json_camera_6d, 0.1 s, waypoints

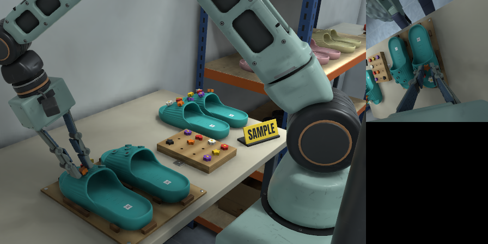R -216 87 833, 32 81 49, -61 57 -55, 20. Base. Camera 535, 5 -91 -42
{"arm": {"position": [-0.216, 0.087, 0.833], "rotation": [0.722, 0.126, -0.681, -0.615, 0.569, -0.546], "gripper": 0.020}, "base": [0.000, 0.000, 0.000]}

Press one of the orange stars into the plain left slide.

{"arm": {"position": [-0.214, 0.092, 0.836], "rotation": [0.723, 0.123, -0.679, -0.614, 0.567, -0.550], "gripper": 0.000}, "base": [0.000, 0.000, 0.000]}
